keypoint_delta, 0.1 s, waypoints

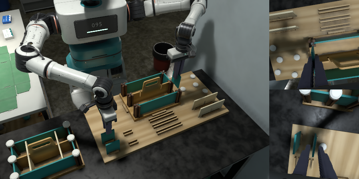R -98 862 588, 0 100 0, -43 0 90, 22. L 228 793 860, 0 100 0, -91 0 -42, 5. Base. Camera 986, 2 72 69, 100 -2 0

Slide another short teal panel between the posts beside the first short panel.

R501500500499500501498500500 L502507501504500502495500498 B500500500
